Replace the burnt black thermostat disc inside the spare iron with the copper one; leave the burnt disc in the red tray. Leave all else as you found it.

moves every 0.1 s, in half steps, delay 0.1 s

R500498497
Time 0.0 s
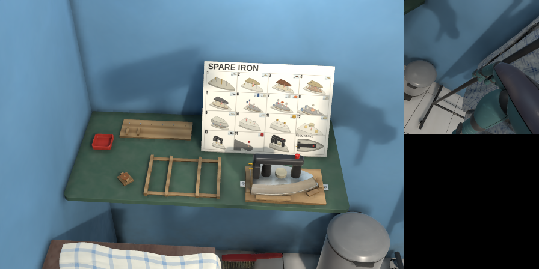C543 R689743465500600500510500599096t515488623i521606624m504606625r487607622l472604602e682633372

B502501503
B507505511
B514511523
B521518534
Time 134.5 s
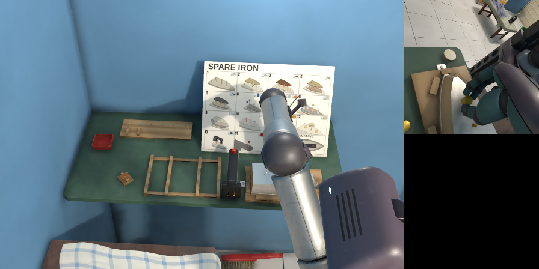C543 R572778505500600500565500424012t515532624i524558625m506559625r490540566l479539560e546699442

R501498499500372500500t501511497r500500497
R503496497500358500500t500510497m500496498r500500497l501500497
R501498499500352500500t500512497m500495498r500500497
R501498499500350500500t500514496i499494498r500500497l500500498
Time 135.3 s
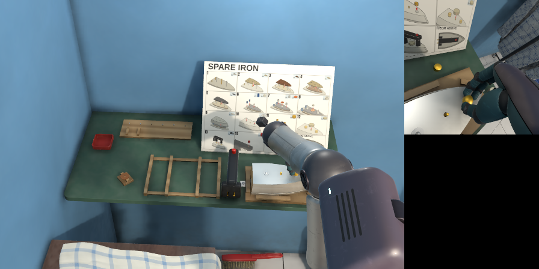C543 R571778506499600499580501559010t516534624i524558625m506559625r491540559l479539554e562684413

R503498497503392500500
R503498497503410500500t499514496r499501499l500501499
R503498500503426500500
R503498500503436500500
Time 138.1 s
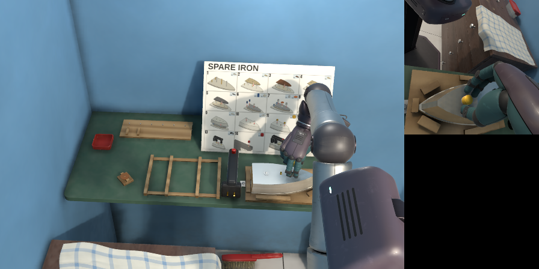C543 R571778506500600500445500416026t515526625i524567625m506567625r490541559l479540553e574697449

Rl500499503
Rr500500504
R501498499500502500500l500500502
R501498499500514500500r500500502l500500502
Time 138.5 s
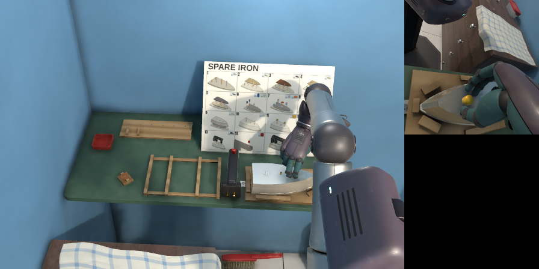C543 R572778506500600500445500416026t515526625i524568625m506567625r490540564l479539556e574697449

R501498499500534500500
R501498499500570500500l500500502e503484476
R501498499500604500500
R500498497500626500500l501500502
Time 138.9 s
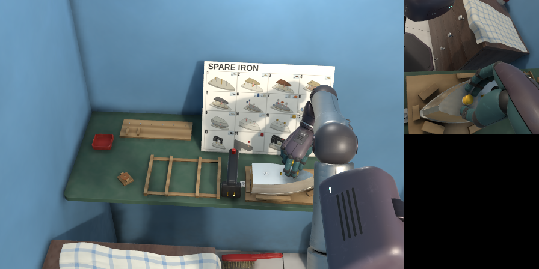C543 R572779506500600500427500431026t515526625i524568625m506567625r490540566l478539558e575697448

R500498497500638500500
R500496497501642501500
R501496499501642501500
R501496499501642501500
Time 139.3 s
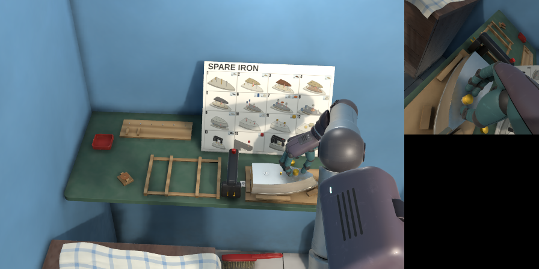C543 R572778506501600499400501500026t515526625i524568625m506567625r490540566l479539560e575690436

R503498497501642501500
R501498496501638501500
R501498496503632500500
R500498497503614500500
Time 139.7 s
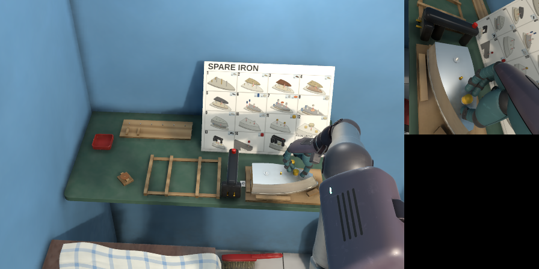C543 R572778506500600499430501571026t515526625i524568625m506567625r490540566l479539560e573684418

R500498500503592500500
R500496500503574500500
R499498501501564499500
R497498500501562499500
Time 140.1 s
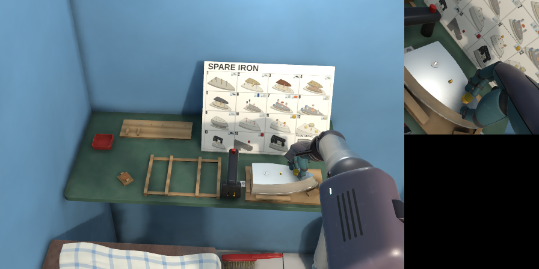C543 R572778505500600499475501597026t515526625i524568625m506567625r490540566l479539560e573682405

R497498500501560499500
R499496501501560501500
R499498501501560501500
R501498501501560501500
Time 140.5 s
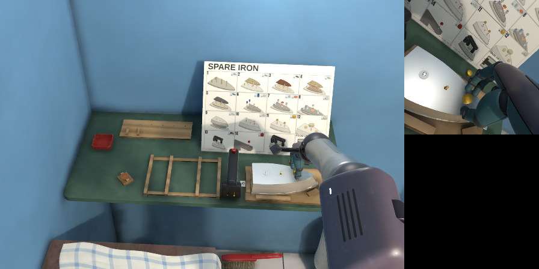C543 R571778505500600499508501600026t515526625i524568625m506567625r490540566l479539560e573682402

R501500501500566500500
R503498503501578499500
R503498503501590499500
R503498503501606499500
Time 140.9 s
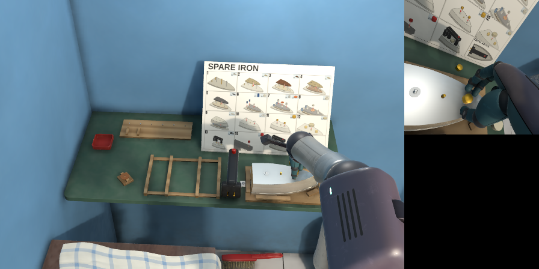C543 R571778505499600499545501589026t515526625i524568625m506567625r490540566l479539560e571682403

R501498501501622499500
R501498501501634499500
R500500500501640499500
R501500499500642500500
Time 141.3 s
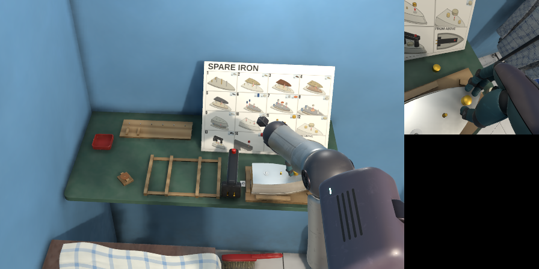C543 R572778506500600500591500542026t515526625i524568625m506567625r490540566l479539560e562684413

R500502497500644500500t500502500i500499500
R500502497499644501500t500506500i500495500m500496501
R499502499499642501500
R500500500499614501500t500505500i500495500m500496500
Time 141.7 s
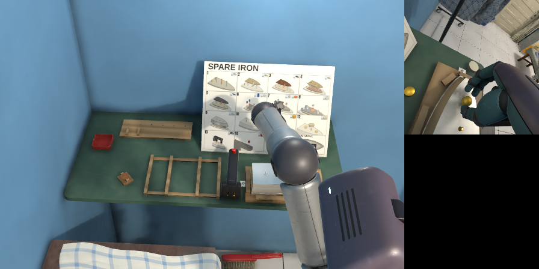C543 R572778505500600501593500464021t515529625i524565625m506565625r490540566l479539560e549691429

R500500500499570501500t500500499i500495500m500494500
R501500499499530501500t500499500i500495500m500494500
Ri500495500m500495500
R501500499500498503500i500495500m500494500
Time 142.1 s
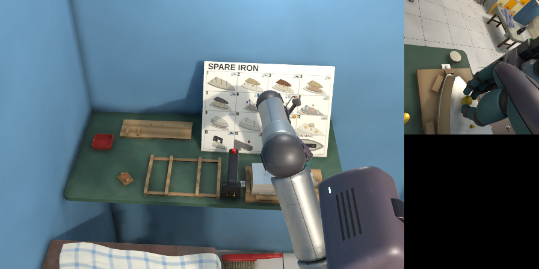C543 R572778505501600500572499431015t515529625i524559626m506559626r490540566l479539560e545697440

Ri500494500m500494500
R500498500501468501500t501505499i500498499m500498499
R500498500500426500500t501510497i499497498m500497497r500500499l500500499
R500498500500386500500t502516495i498495497m500494495r500500497l500500497
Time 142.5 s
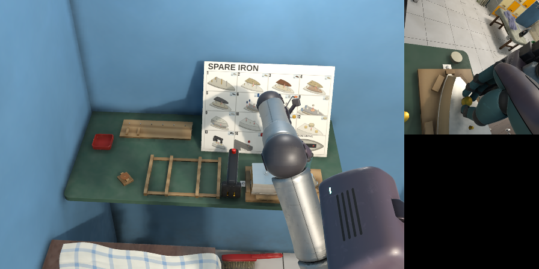C543 R572778505500600500577500437012t515530625i524556626m506557626r490540566l479539560e546697439

R500496500500364500500i498493497m500493496
R501496499500358500500t500513496r500500497l501500497
R500496500500356500500r500500497l501501498
R499496499501356499500l501501498
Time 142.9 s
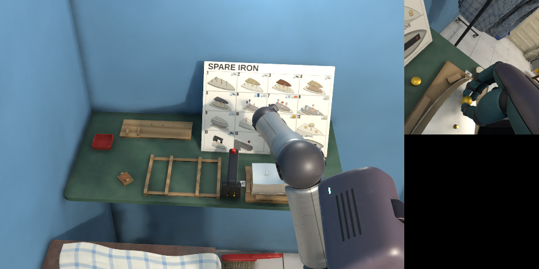C543 R572778506499600499600501505010t516532624i524557625m506556625r490540562l479539556e551689425

R499496499501354499500r500500497l500500498
R500496497503366500500
R500496497503384500500t499513496r500500497l500500498
R498498496501400501500
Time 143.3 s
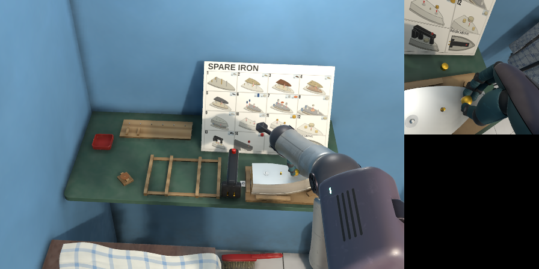C543 R572778506500600499561501579010t516532624i524557625m507557625r491540559l479540554e568682407

R500496497501412501500
R501496499501424501500r499501498l500501498
R503496500503434500500
R504498501501440499500
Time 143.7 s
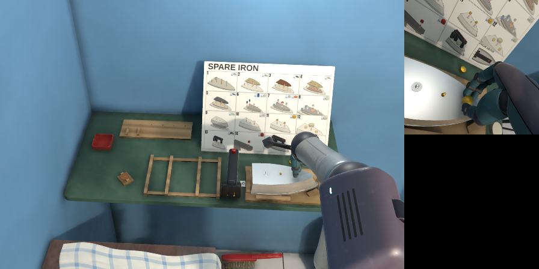C543 R571778505500600499524501597010t515532624i524557625m507557625r490541557l479540552e572682402

R506498500501440499500r500502499l500501499
R506498500500440500500
R506498500500436500500
R503498500500434500500
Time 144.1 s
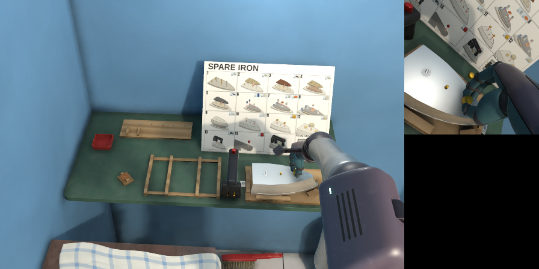C543 R571778505500600499491501600010t515532624i524557625m507557625r490542556l478542551e573682402

R503498500501432501500
R503498500501424501500
R503500500501404501500
R503500500501382501500
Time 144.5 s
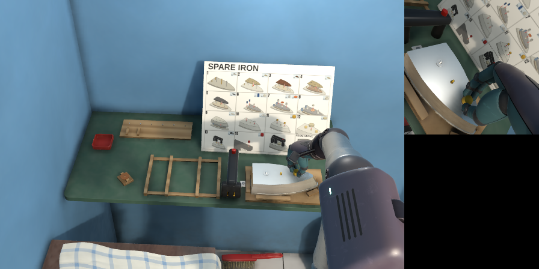C543 R571778505501600499453501588010t515532624i524557625m507557625r490543556l478542551e572682407

R504500501501366501500
R504498501500358503500
R504498501499356501500
R503500500499354501500
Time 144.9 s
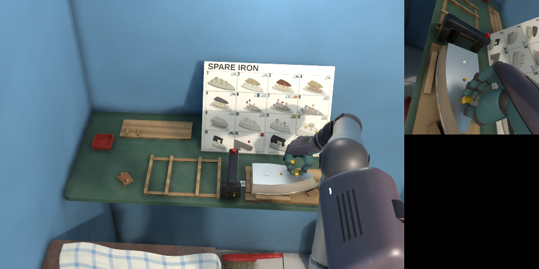C543 R571778506501600501406500535010t515532624i524557625m507557625r490543556l478542551e573685423

R504500498497354500500
R504500498497354500500
R504500498497354500500
R503500500497364500500
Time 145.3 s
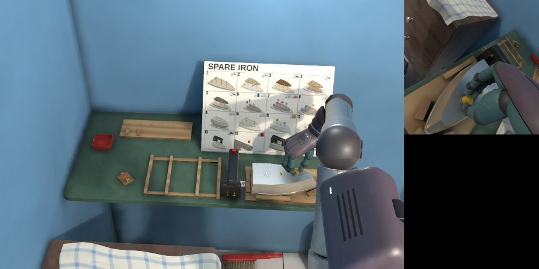C543 R571778505500600501410501456010t515532624i524557625m507557625r490543556l478542551e575692440

R504500501497404500500e486530546
R504498501497446497500
hold
hold
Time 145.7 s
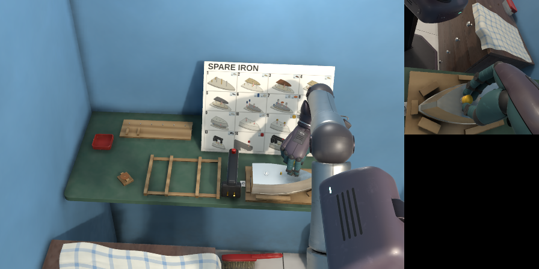C543 R571778506499600500443500418010t515533624i524557625m507557625r490543556l478542551e573697449

hold
R503500497499500499500
R503498497
hold
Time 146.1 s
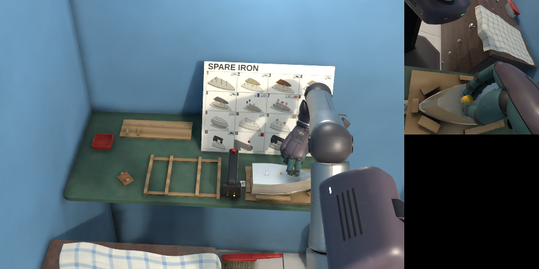C543 R571778506500600500445500417010t514533624i524557625m507557625r490543556l478542551e573698449

R503496497t500510497i499494498m499494497
R503494497
Rm499494498
R501494499
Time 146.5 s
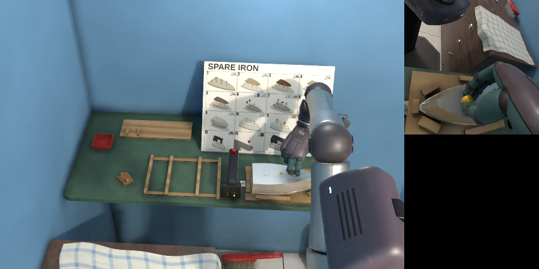C543 R572777506500600500445500417009t514533624i524557625m506557625r490543556l478542551e573697449

R501492499
R500488497
R500488497
hold
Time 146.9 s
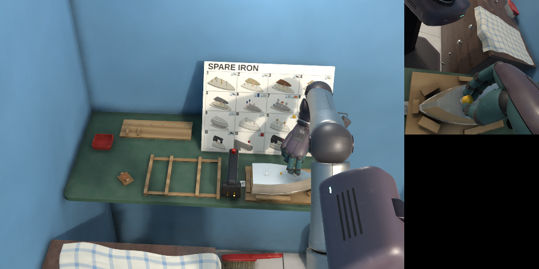C543 R572776506500600500444500417009t514533624i524557625m506557626r490543556l478542551e573697449

hold
hold
R501496499
R501480499500502500500
R503464500500508500500
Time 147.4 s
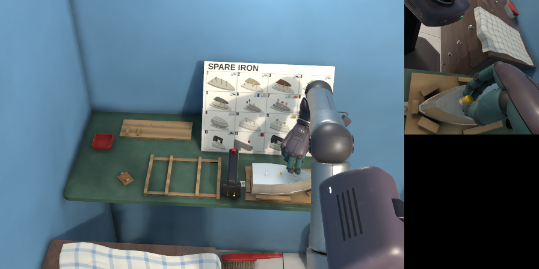C543 R572776506500600500445500417009t514533624i524557625m506557626r490543556l478542551e573697449

R504460504500526500500
R509470508500548500500
R511488512500570500500
R515502516500588500500
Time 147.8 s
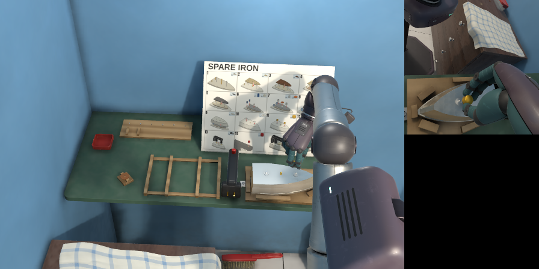C543 R572770507500600499432500427009t514533624i524557625m506557626r490543556l478542551e574696447

R517510517501598501500
R517512520501604501500t502511497i498493498m500494497
R517512520501604501500t502512497m500493497
R517512520500604500500
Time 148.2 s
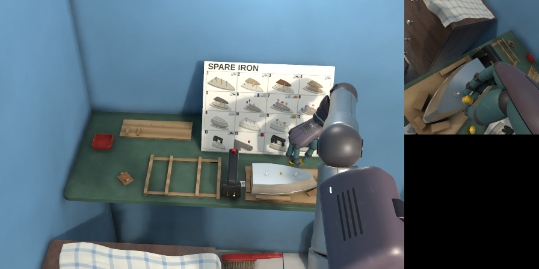C543 R575772510500600500404500473009t514533624i524557625m506557626r490543556l478542551e576693443

R518514519500604500500e486474450
R518514519501606499500t502513496m500494497
R518512519501606499500
R518512519503604500500
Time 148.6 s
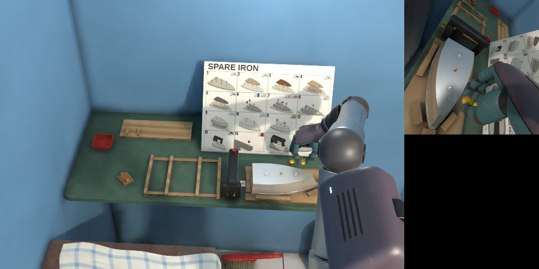C543 R577775514500600499405500531009t514532624i524557625m506556625r490543556l478542551e575689435

R518512519503604500500
R517514520503604500500
R517514520501604499500
R517514520500604500500
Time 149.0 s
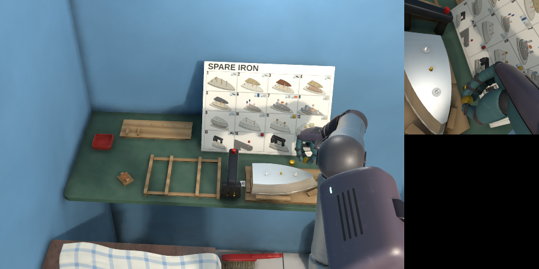C543 R580777517500600499438500579009t515532624i524557625m506556625r490543556l478542551e572686426

R514512520501602499500
R514512520501600499500
R514512520501600499500e429508498
R513514522501600499500e396522514
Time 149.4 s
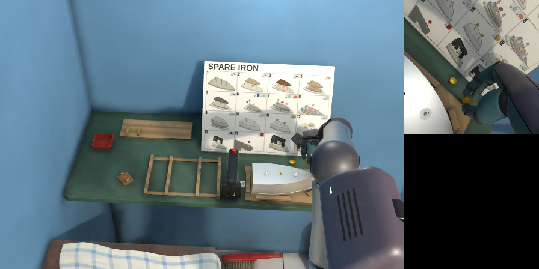C543 R583779520500600499491501600009t515532624i524557625m506556625r490543556l478542551e567684420

R514514523501600499500e359542532
R514510523503602497500
R514508523503602497500
R514508523501604496500
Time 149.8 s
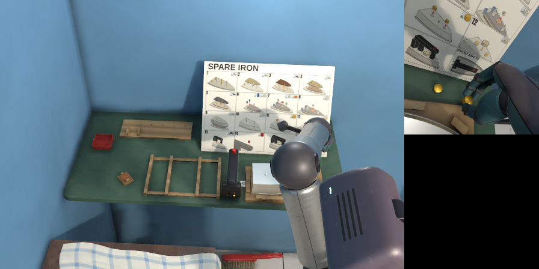C543 R585783524499600499546502589009t515532624i524557625m506556625r490543556l478542551e548690425

R515510522501604496500
R515514522500600497500
R512522516501584499500
R511532512501562499500
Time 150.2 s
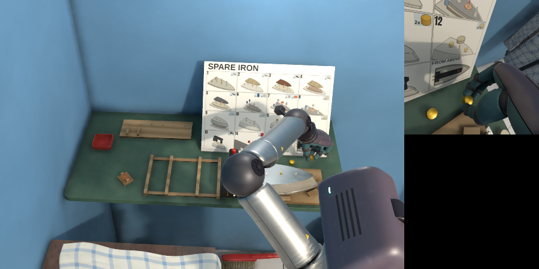C543 R588784528500600500587500550009t515532624i524557625m506556625r490543556l478542551e523709436

R507542507500538500500
R506546503t500509498i499494498m500497499
R503536500
R501520499500502500500
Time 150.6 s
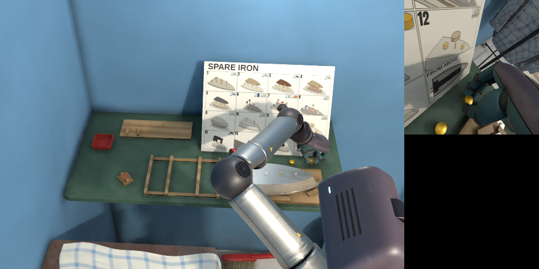C543 R589791529500600500596500529010t514532624i524557625m506557626r490543556l478542551e517721444

Ri499495498
R501502499
hold
hold
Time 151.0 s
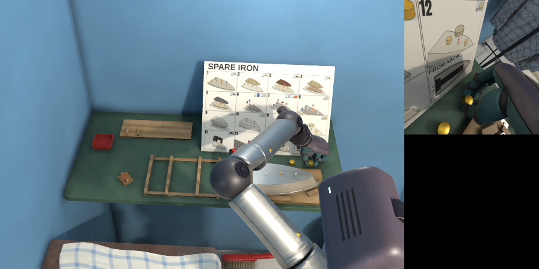C543 R589793529500600500596500529010t514532624i524556625m506557626r490543556l478542551e517722445

hold
Rt501508498i499496499
Rt500503499i499498499m500499499
Rt500499500i500501500m500501500
Rt500497500i500503500m500503500
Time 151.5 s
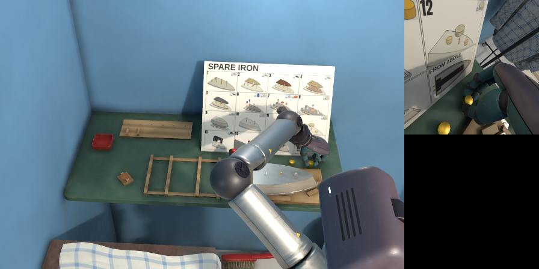C543 R589793529500600500596500529011t514531624i524557625m506557626r490543556l478542551e517722445

Rt500496500i500505500m500505500
Rt501492500i500511500m500511500r500500503l500499503
Rt501496500i500509500m500509500r500499504
Ri500506500m500505500r500498507l501498506
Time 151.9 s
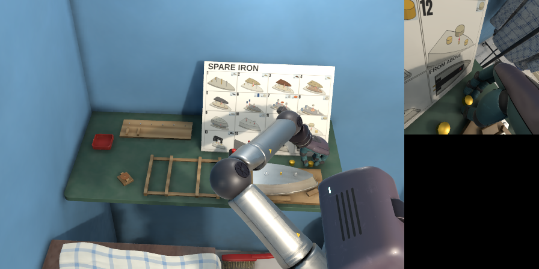C543 R589793529500600500596500529021t514527625i524562625m506563626r490543556l478541551e517722445

Rt501501500l500499503
Rr500500504
R501498499r500500502l500500502
R501490499r500500502
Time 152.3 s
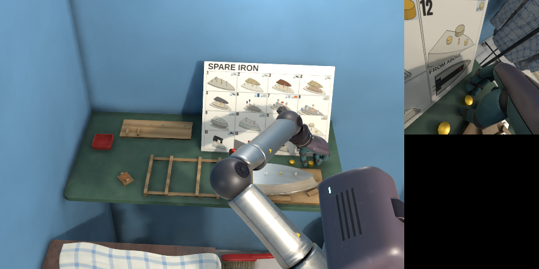C543 R589793529500600500596500529028t515525624i524568625m506568626r490541563l478540556e517722445

R501478499t500497500i500503500m500503500r500500502
R501460499t500485500i500515500m500515500r500500502l500500502
R501444499t500473500i500526500m500527499
R497434495500494500500t500466498i499533499m500534499r500499501
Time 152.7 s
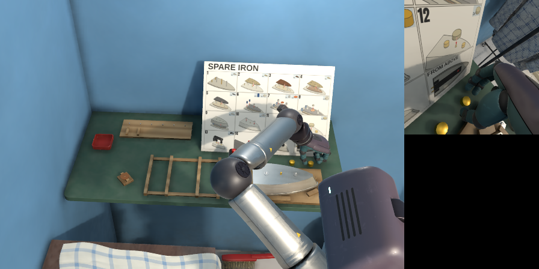C543 R589790529500600500596500529036t515522625i524572625m506572626r490541565l478540558e517721444

R492430491500488500500l501500501e505468470
R484436485500480500500
R476448481500472500500
R467462474500462500500
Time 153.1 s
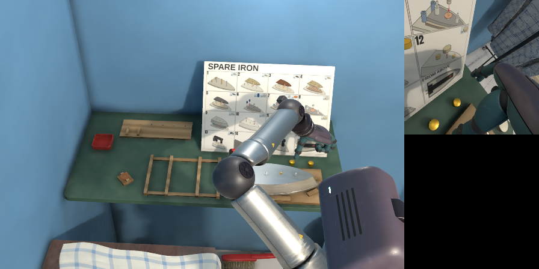C543 R587778528500600500593500536096t515488623i523605624m506606625r490540566l479539560e519714438

R461474468500454500500
R457484464500448500500
R455492463500446500500
R453498463500444500500
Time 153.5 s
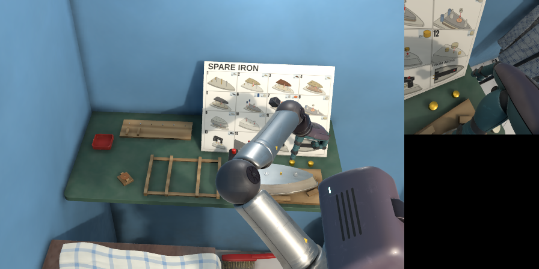C543 R581774523500600500583500555096t515488623i523605624m506606625r490540567l479540560e521707428

R453500463500444500500
R453500463500444500500
R453500463500444500500
R453500463500444500500
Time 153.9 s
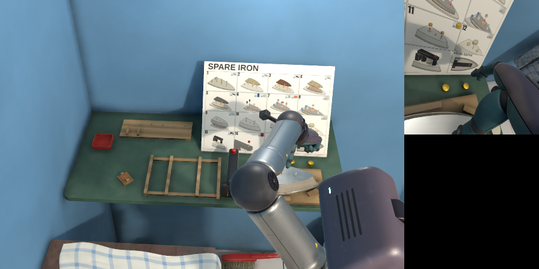C543 R574774518500600500562500578096t515488623i523605624m506606625r490540567l479540560e529696415

R453500463499444501500
R453500463499444501500
R455500463499444501500
R460502467501450501500
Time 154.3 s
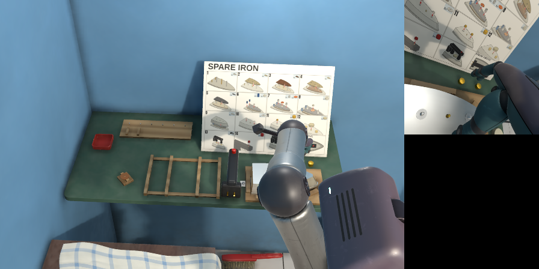C543 R566774512500600500535500594096t515488623i523605624m506606625r490540567l479540560e542688405

R466504472501458501500
R475506480500468500500
R482506487500478500500
R490506491
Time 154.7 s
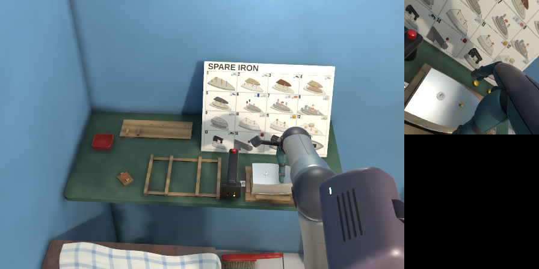C543 R559775507500600500508500600096t515488623i523605624m506606625r490540567l479540560e558683400

hold
hold
hold
hold
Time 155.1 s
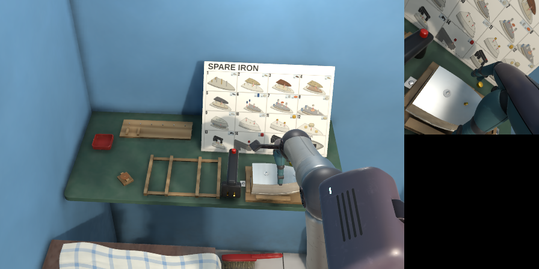C543 R558775506500600500505500600096t515488623i523605624m506606625r490540567l479540560e559683400

hold
hold
R501500501
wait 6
R501518499
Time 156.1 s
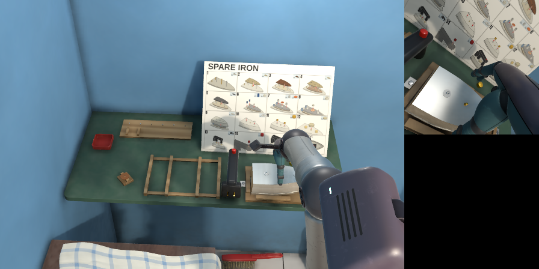C543 R558776506500600500505500600096t515488623i523605624m506606625r490540567l479540560e559683400

R499538499
R500554497
R501556499
R503540500
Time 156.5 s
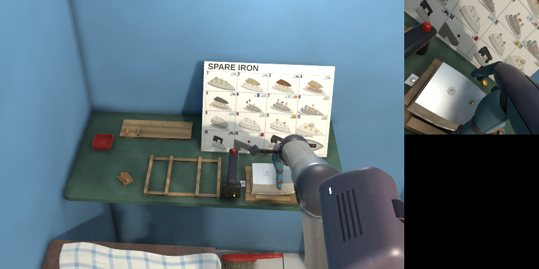C543 R558782506500600500505500600096t515488623i523605624m506606625r490540567l479540560e556683404

hold
hold
Rt500511502i500496501m500494500
hold
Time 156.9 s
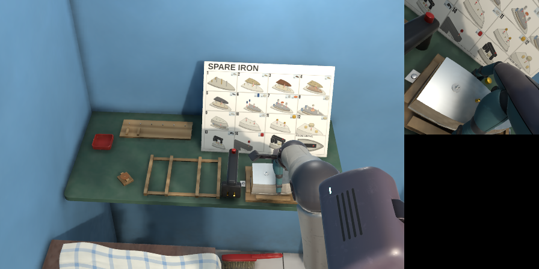C543 R558785506500600500505500600096t515488623i523605624m506606625r490540567l479540560e555684406

R501500499499500501500i500494500m500494500
Rt500505500i500495500m500494500
Rt500499500i501500500m500494500
Rm500494500
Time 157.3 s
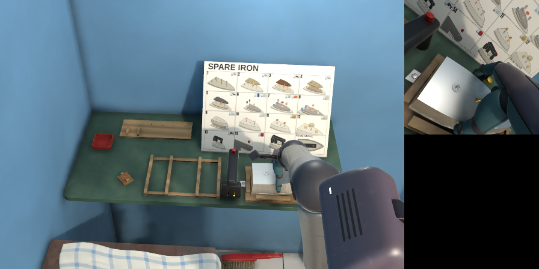C543 R558785506500600499505501600087t515497624i523600625m506598625r490540567l479540560e556684406

Rt500508501i500494501m500497500r500500499
Rt501523501i499487501m500493500r500500497l500500498
Rt501535499i499482501m500487500
Rt502536499i499482502m500485500r500500497l501500497
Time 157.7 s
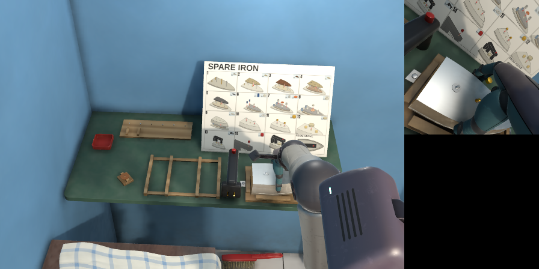C543 R558785506500600499505501600085t515498624i524598625m506596625r490540565l479540559e556684406

Rt502536498i499481502m500484500r500500497
Rr500500497l501500498
Rm500484499r500500497l500500498
Rt501535498r500500497l500500498
hold
